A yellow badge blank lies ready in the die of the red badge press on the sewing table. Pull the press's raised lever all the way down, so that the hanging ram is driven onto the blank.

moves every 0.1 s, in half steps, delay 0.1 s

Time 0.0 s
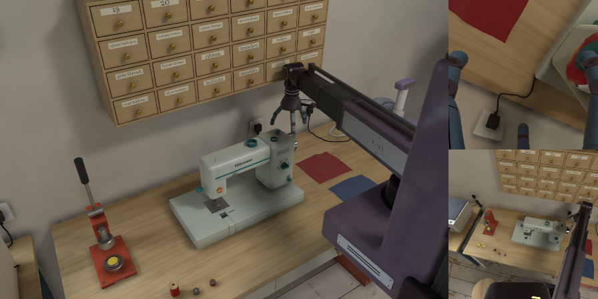C533 R564687578500600500413500450142t500418647i571541647m429541647e571625555

hold
R508500494498504501500t500501501i498499501m502499501
R523500485494508505500t500508503i489494504m511494504
R548500468489516506500t500503500i498499500m502499500
R571498451485522507500t500503499i498499499m502499499
R587496433482524506500
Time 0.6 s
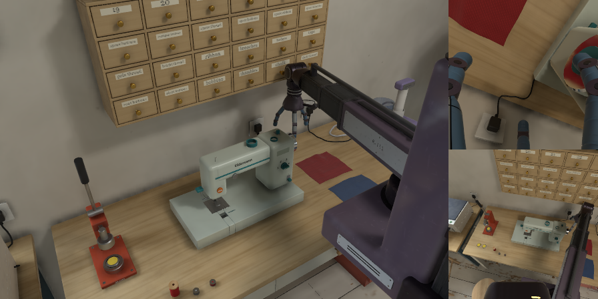C533 R567687576498600497411497454135t500423649i565537649m435537649e575625554

R598496417479526506500t500503499i499499499m501499499
R601494402478526507500t500503499i498499499m502499499
R596494391478526507500t500504499i497498499m503498499
R585492381479526506500t500503500i497498500m503498500
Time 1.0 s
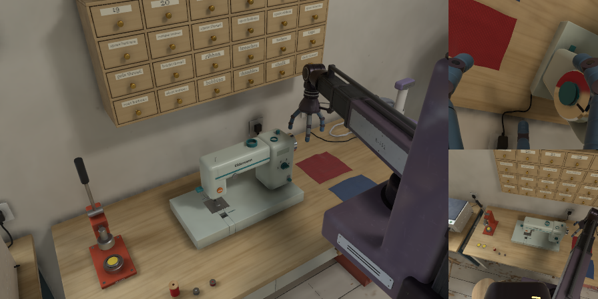C533 R581686564494599488406490467133t500426647i565537647m435537647e590625547

R571490372478526504500t500504500i496498500m504498500
R552486367475526507500t500508500i496498500m504498500
R532484362475526510500t500503500i496498500m504498500
R507480361474526512500t500506500i496498500m504498500
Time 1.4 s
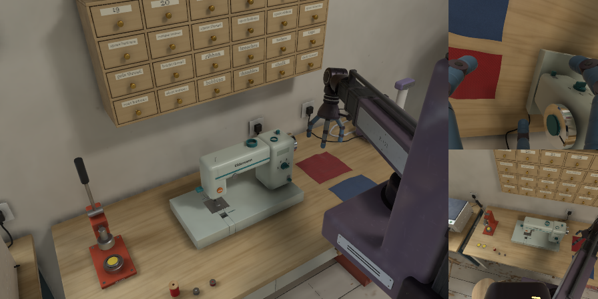C533 R593685544487597477403483483122t500431646i560535647m440535647e604625533

R484478361473526514500t500501500i496497500m504497500
R456474367472524516500t500507500i496497500m504497500
R435470379473524518500t500507500i496497500m504497500
R413466393473522521500t500509500i496498500m504498500
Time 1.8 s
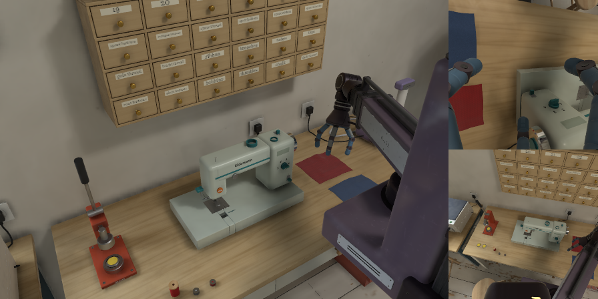C533 R592681521476591466403475500112t500436646i555532647m445532647e609625517

R398464407473520521500t500506500i495498500m505498500
R388462420474516522500t500506500i496498500m504498500
R380460433474514522500i495497500m505497500
R375458442474512522500t500506500i496497500m504497500
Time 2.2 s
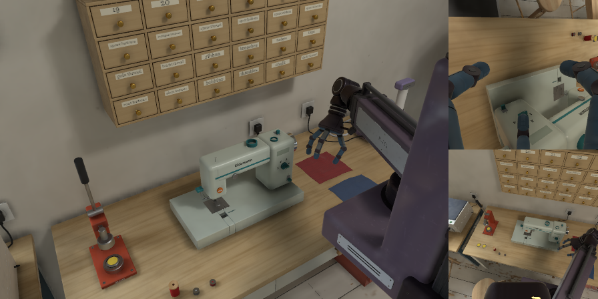C533 R577676505462582457407466516098t500446646i550529647m450529647e603625506

R370456449476512521500i495497500m505497500
R367456456476510521500t500506500i496498500m504498500
R366454460476510518500i496498500m504498500
R364454464476510518500t500504500i496498500m504498500
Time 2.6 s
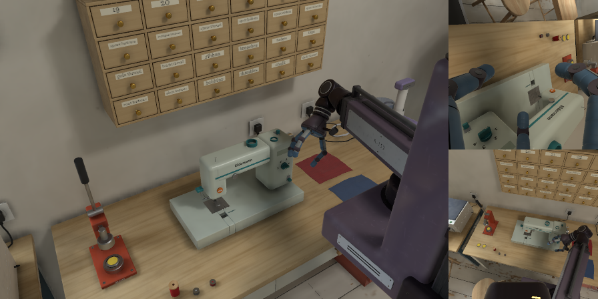C533 R556669495451571450413458527086t500452646i545526647m455526647e593625502

R363454466476510518500i496497500m504497500
R363452469476508518500i496497500m504497500
R363452469478508517500t500501500i498499500m502499500
R362452472477508515500t500508499i491495499m509495499
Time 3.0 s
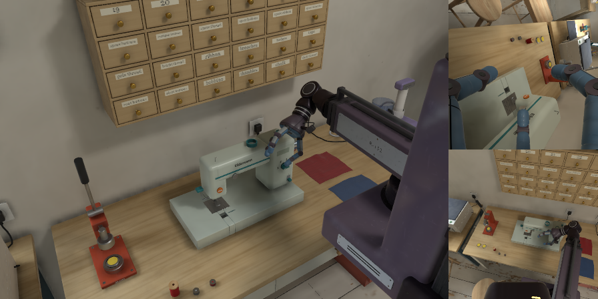C533 R534662489442559444419455536077t500455646i541523647m459523647e580625501

R361454473477508515500t500501500i498499500m502499500
R361454473477508513500t500504499i493496499m507496499
R361454473477510513500t500496500i502501500m498501500
R361454473477510513500
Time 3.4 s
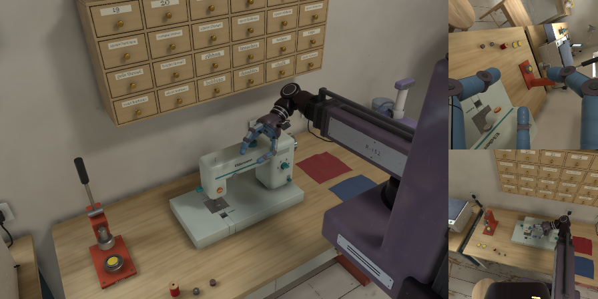C533 R512654484436547439424454545067t500459646i536521646m464521646e565625500

R359454474477510513500t500497501
R359454474477510513500
R358454476477510510500
R358456476477512510500
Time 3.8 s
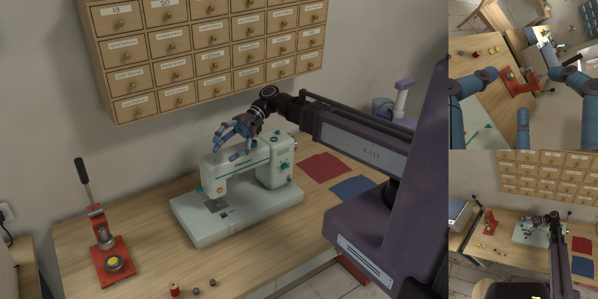C533 R490647479430535437429456555071t500456647i538521646m462521646e548625499

R359456477477512510500
R359458477477512510500
R359458477477512510500
R358458476477512510500
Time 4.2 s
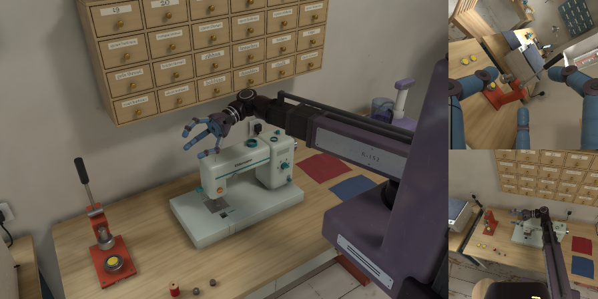C533 R467640475425524438434460564071t500456647i538522646m462522646e531625496

R359456474477512510500
R361456473477512510500
R362456475477512510500
R361456473477512510500
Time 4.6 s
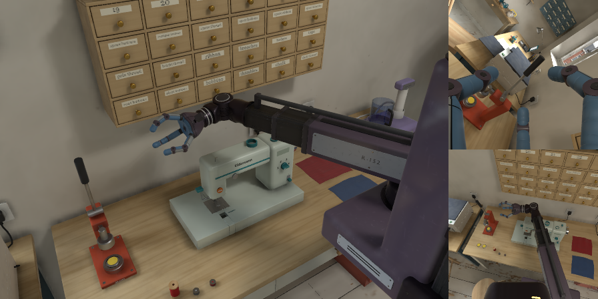C533 R444633471421512441440466573071t500456647i538522646m462522646e513625493

R362456472477512510500
R370458472476512508500
R381462473479512509500
R401468476482510506500
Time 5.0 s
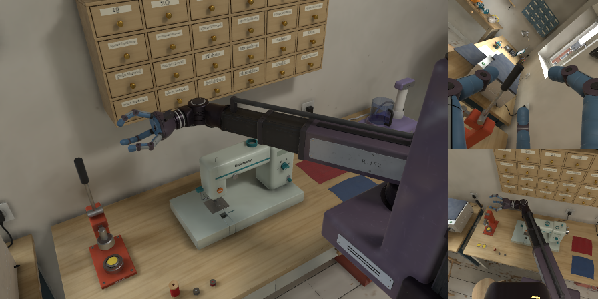C533 R422626467417501445447473580071t500456647i538522646m462522646e495625488

R420474478485508507500
R445482484490506503500
R471488492494504502500
hold
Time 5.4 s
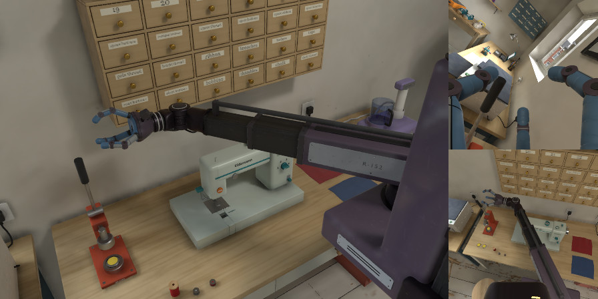C533 R407621463414493449452479585071t500456647i538522646m462522646e482625483

hold
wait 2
R500500500
R500510500e500510500
R500524500e500524500
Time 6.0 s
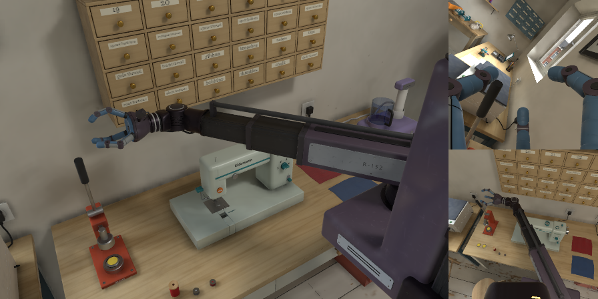C533 R406621463414492450452479585071t500456647i538522646m462522646e481625483

R500544500e500540500
R498562501e500552500
R500572500e500558500
R501570502e500560500
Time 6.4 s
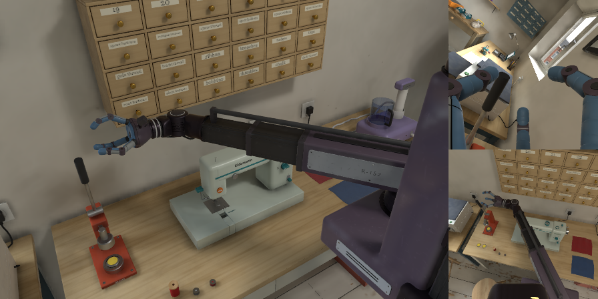C533 R406627463414493450452479585071t500456647i538522646m462522646e481630483

R501568502e500560500
R501566502e500560500
R500564500e500560500
R500558500e500560500
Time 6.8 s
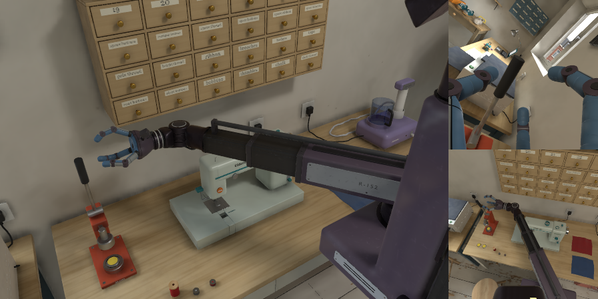C533 R406638463414494450452479585071t500456647i538522646m462522646e481640483

R500544500e499552498
hold
hold
hold
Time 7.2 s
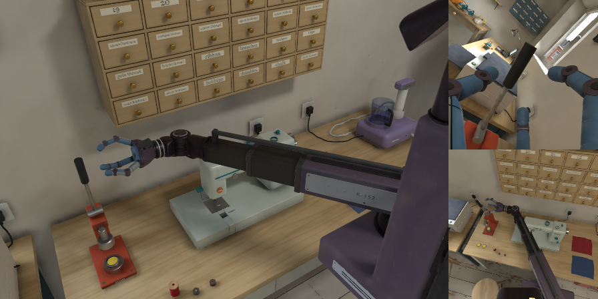C533 R406645463414492450452479585071t500456647i538522646m462522646e481649483

hold
R484500492
R468500484
R446500473
R435498464t500503500i498499501m502499501
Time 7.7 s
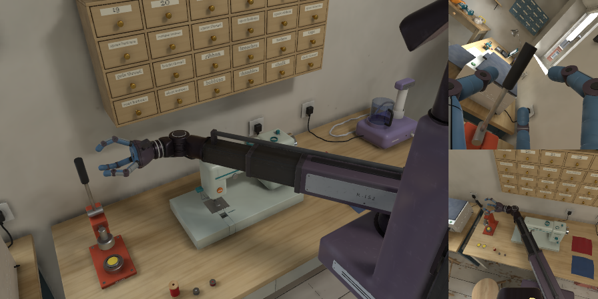C533 R404645462414492450452479585071t500456647i538522646m462522646e479649482

R429498456498500501500t500505500i493496501m507496501
R432496454t500508500i490494500m510494500
R444496457t500511500i489494500m511494500
R458498462t500512500i489494500m511494500
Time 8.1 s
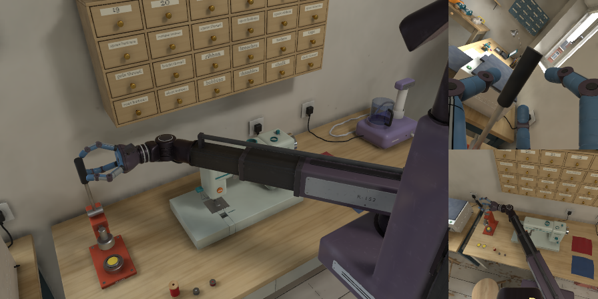C533 R393644456414492450452479586060t500461647i533518647m467518647e469649477

R476498473t500512500i490494500m510494500
Rt500504499i495497499m505497499
Rt500511496i486492494m514492494
R500500500t500503500i498499500m502499500
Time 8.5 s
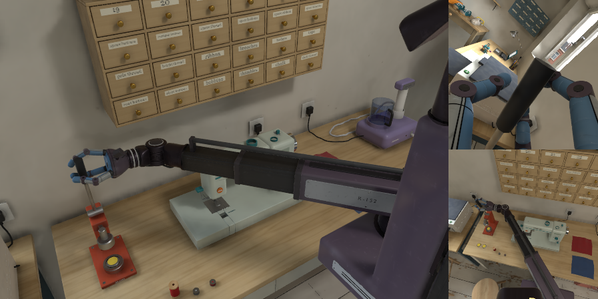C533 R388644451414491450453480586033t500475647i521512647m479512647e464649473

Rt500507498i491495497m509495497
Rt500513495i484491492m515491492
R504502495504502502500t500499502i503502502m497502502
R511504484511502504500t500494503i509504504m491505504
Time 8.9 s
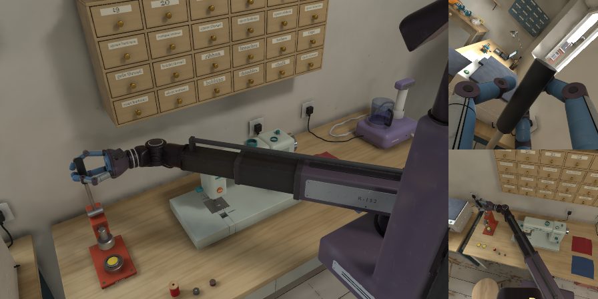C533 R387644451414491450453480586012t500484644i511507643m489506643e464649473

R520508467522502509500t500491504i514507506m486508506
R529516452533502510500i510503503m490505503
R533524442541502511500t500499500i507501501m495502501
R535530438546502510500i505499500m500499500
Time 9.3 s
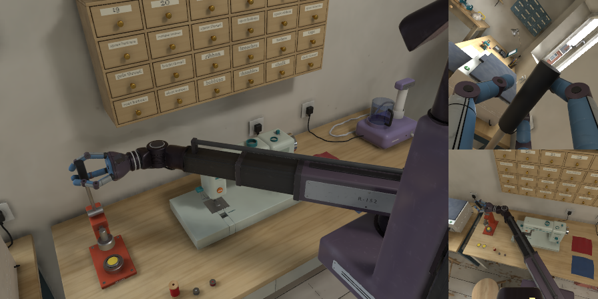C533 R390645447413493450454470584031t500478647i520514648m480512647e467649469

R536534439549500508500i503497500m503498499
R533538442549500508500i501496500
R533542444549498505500i499495499m503498499
R530546447550496502500i498495499m503498499
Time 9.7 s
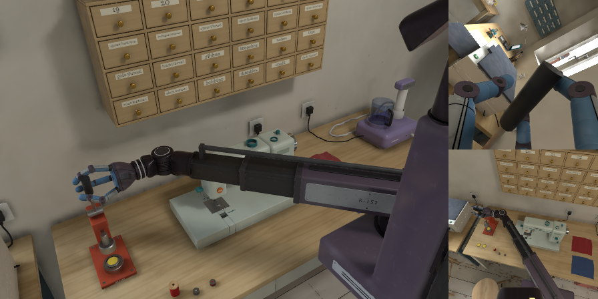C533 R395651437413502450457447573033t500478646i524514648m479512647e473649461

R528550451548496501500i497495499
R524550456550494499500i496495499
R524552459550494499500i496496499m502498499
R522554463549492498500
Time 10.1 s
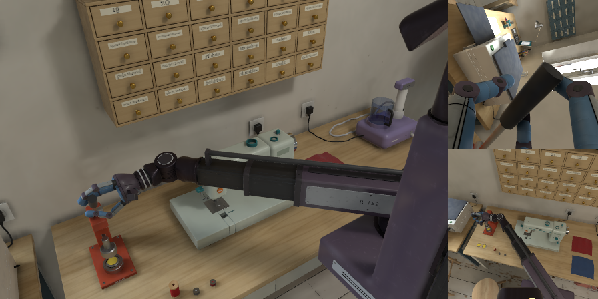C533 R400658429414514451456429555030t500478646i522512647m481512647e477649453

R520554467548490496500i497497499m501498500
R518556468548488496500i497497499
R516558472548488493500m500497500
R515558473547486492500i498497499
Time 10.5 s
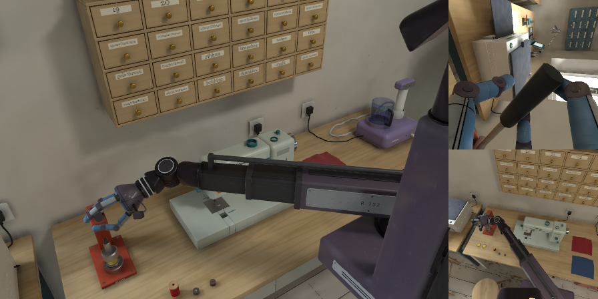C533 R403667424417529452453418532028t500478646i519511647m482512647e478649448

R513556477544486491500
R509550483540486492500
R507544487534488492500
R505536491527490492500
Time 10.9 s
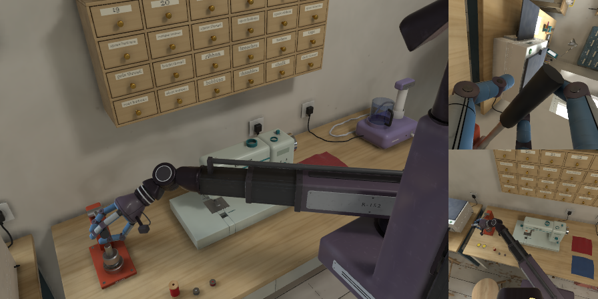C533 R405676420422544455448415507027t500478646i518510646m482511647e478649443

R505530494521492494500i500498499m500497499
R504524495516494495500
R505518496512496496500
R503512498i501494500m500494499
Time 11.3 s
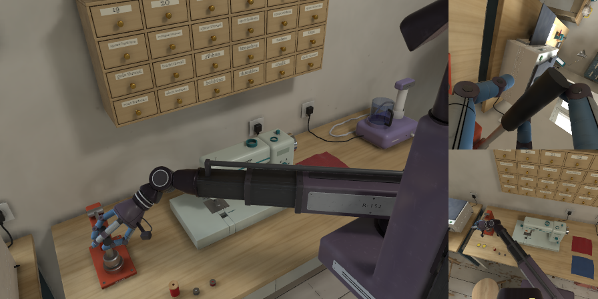C533 R406681419426552458445417493030t500478646i517516646m481514647e476649441

Ri500491500m500492499
Ri500488500m501491499
R502502499501498502500i500486499m501490499
Ri499484499m501489499
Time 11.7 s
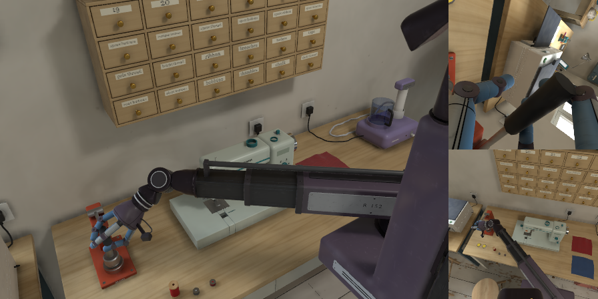C533 R406683419427555459443418491035t500478646i518522647m481518647e475649440

Ri499482498m502488498
R504498499500500503500i499481498m502487498
R501488502492504506500i499479498m502486498
R499474506482508509500i499478498m502486498
R499458511470512513500i498478497m502485498
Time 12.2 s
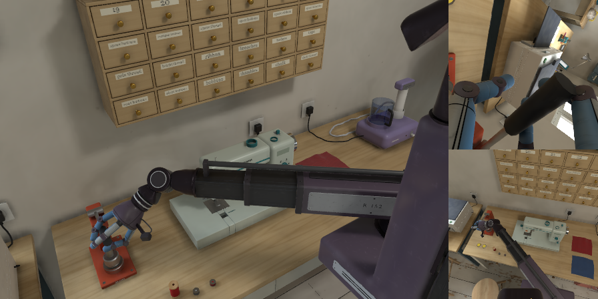C533 R406683419427555458443418492033t500478646i518520647m481517647e475649440

R498444517461514515500i499480497m501485498
R498434524455516514500i499486497m500488498
R495432526451516512500i500492498m499492499
R492434529452516509500i500496499
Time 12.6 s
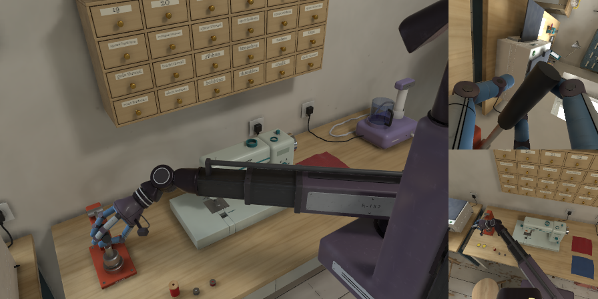C533 R404676420422543455448415510024t500478646i519500645m482506646e477650443

R490436533449514509500i500499499m498495499
R488438537450512508500i500501499m498496499
R485440539449510506500i500502500m498497499
R483442541448510505500i501503500m498498499
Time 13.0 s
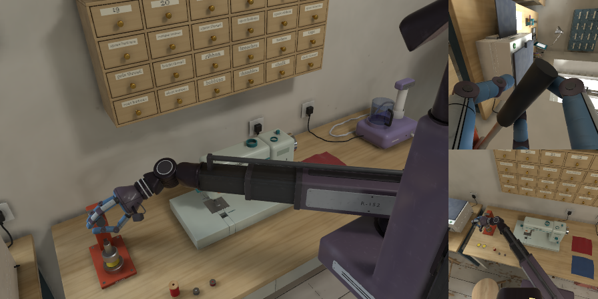C533 R402666424417528452453419536025t500478646i519500645m481505646e478649448

R481442545447510503500i501503501m498498500
R478444547447508503500i501503501m498499500
R475446549447506500500i500503500m499499500
R473450554447504500500i501501500m499500500
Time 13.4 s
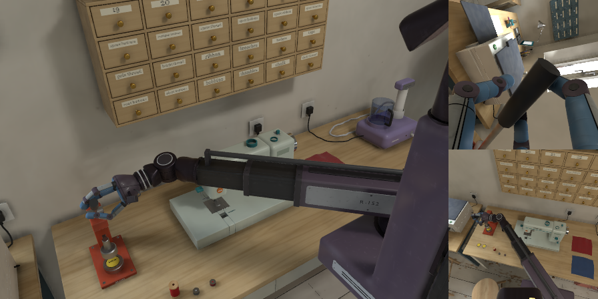C533 R399657431414513450456432558027t500478646i520505646m480507646e476649455

R471452558448504497500i500502500m500501500
R468456560448502495500i500502500m500501500
R468458563448500492500i499502500
R466466561451498492500i499501500m501500500
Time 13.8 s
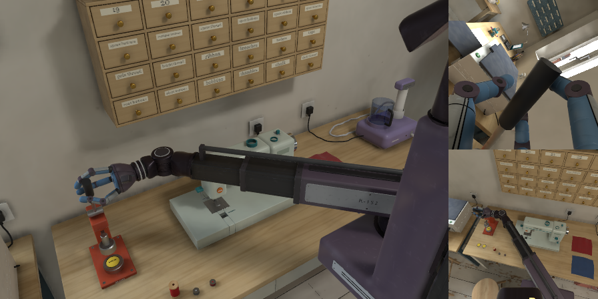C533 R394650439413501450456451575029t500478646i520510646m480509646e471650462

R470472556458498492500t500497500i502502500m497502500
R475478547467500493500t500491500i508504500m492506500
R482484536474500495500t500497500i504501500m495503500
R495488529t500494500i508502500m493504500
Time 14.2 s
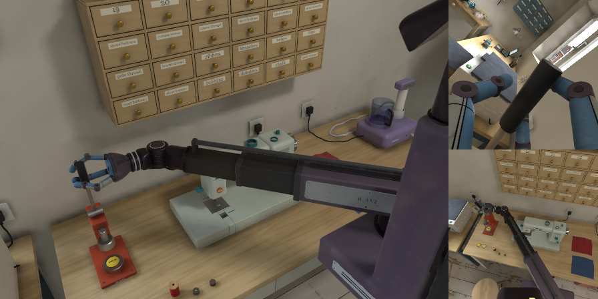C533 R389646448414494450453472584035t500475646i522514647m478512646e466649470

R506492528t500491500i512504500m493505500
R525496536t500485500i514507500m489507500
R543500543499500498500t500483500i513508500m487508500
R567504544t500483500i512508500m485509500
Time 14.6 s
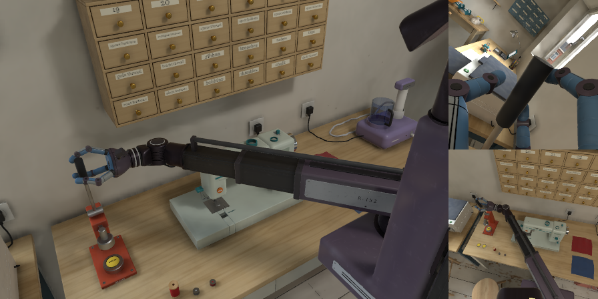C533 R389644452414491450453479586058t500464647i534519647m469518647e466649474

R588508539502500496500t500489500
R609512517504500495500m494504500
R623516489502500493500
R625518457504500492500
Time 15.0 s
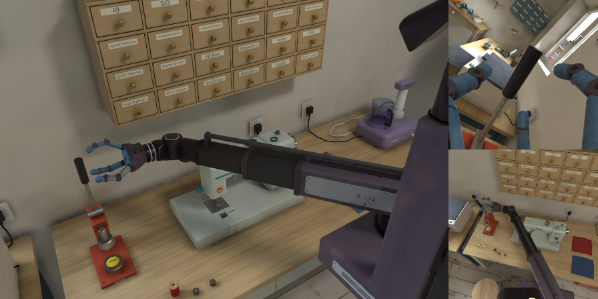C533 R402645459413493450453479585088t500448647i545526647m455526647e478649479

R620520433504500492500
R604520425504500492500
R586518429504500492500
R556512452
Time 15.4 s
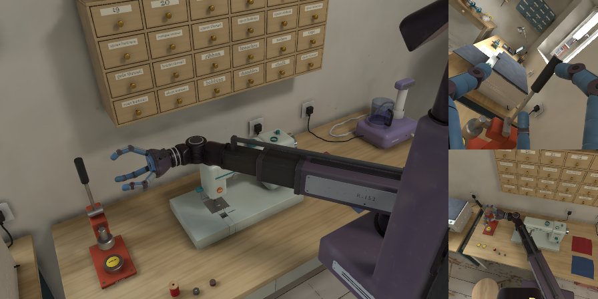C533 R421648450413498450452479585089t500447647i545526647m455526647e497649471

hold
R508502491
hold
hold
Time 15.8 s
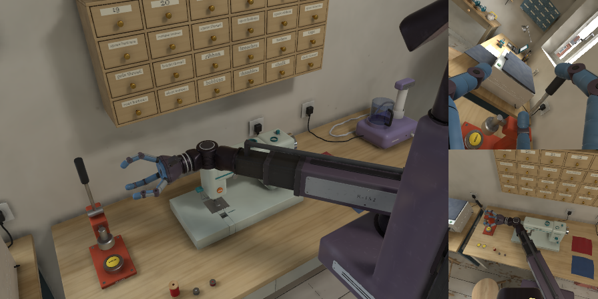C533 R428650444413501451451479585089t500447647i545526647m455526647e505649465

hold
hold
hold
hold
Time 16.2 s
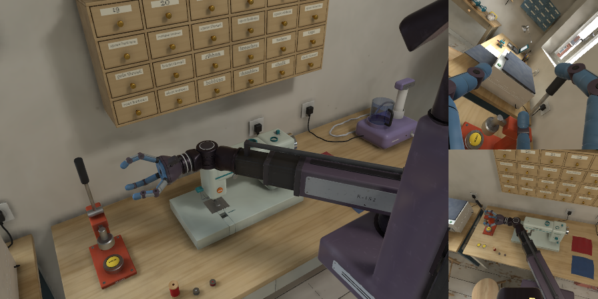C533 R428650444413501450451479585089t500447647i545526647m455526647e505649465

hold
hold
hold
hold
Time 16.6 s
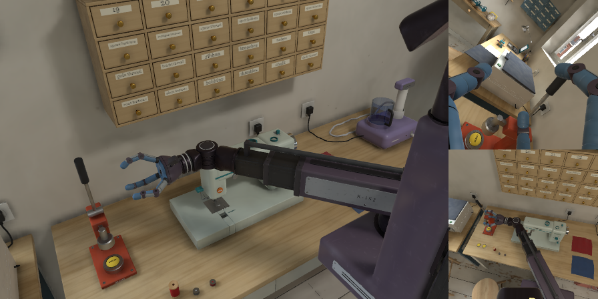C533 R428650444413501450451479585089t500447647i545526647m455526647e505649465

done
